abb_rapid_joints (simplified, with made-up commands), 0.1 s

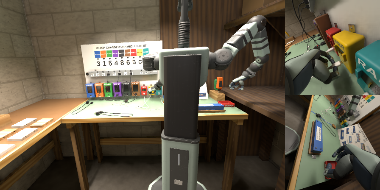R joints 152 35 -46 117 -37 -34 -104, 333 -380 173, 0 0 -100, 42 91 0, 14, tips 14 21 90, 14 58 91, 5 37 62, -9 33 55. L joints 101 3 16 80 61 2 101, 556 340 59, 46 17 -87, 27 -96 -4, 3, tips 15 -27 91, 18 -47 92, 6 -38 52, -8 -37 46. Torso joints 829. Base. Camera -885 -40 447, 92 31 -25, 30 -95 -5
T_ROB_R: MoveAbsJ [152.5,35.5,-46.2,117.2,-36.8,-33.7,-103.7], v10, fine, tool0;
T_ROB_R: g_MoveTo 14.1;
T_ROB_R: Set_thumb [14.0,20.7,90.3];
T_ROB_R: Set_index [14.2,58.1,91.3];
T_ROB_R: Set_middle [5.1,36.7,62.2];
T_ROB_R: Set_ring [-8.7,33.5,55.4];
T_ROB_L: MoveAbsJ [100.9,3.1,16.3,79.8,61.0,1.9,101.1], v10, fine, tool0;
T_ROB_L: g_MoveTo 2.8;
T_ROB_L: Set_thumb [15.5,-27.3,90.7];
T_ROB_L: Set_index [17.7,-47.1,91.5];
T_ROB_L: Set_middle [5.7,-38.4,52.4];
T_ROB_L: Set_ring [-8.4,-36.9,46.0];
Set_torso [829.2];
Set_base [0.0,0.0,0.0];

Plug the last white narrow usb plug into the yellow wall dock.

T_ROB_R: g_MoveTo 14.2;
T_ROB_R: Set_thumb [14.1,20.1,90.7];
T_ROB_R: Set_index [14.3,57.6,91.3];
T_ROB_R: Set_middle [5.1,36.8,62.3];
T_ROB_R: Set_ring [-8.7,33.4,55.5];
T_ROB_L: MoveAbsJ [100.2,3.1,16.8,77.8,61.7,0.2,102.1], v80, fine, tool0;
T_ROB_L: g_MoveTo 0.4;
T_ROB_L: Set_thumb [17.2,-38.9,85.4];
T_ROB_L: Set_index [17.5,-36.1,84.3];
T_ROB_L: Set_middle [5.7,-38.8,52.0];
T_ROB_L: Set_ring [-8.4,-36.9,45.9];
Set_base [0.1,0.2,0.0];
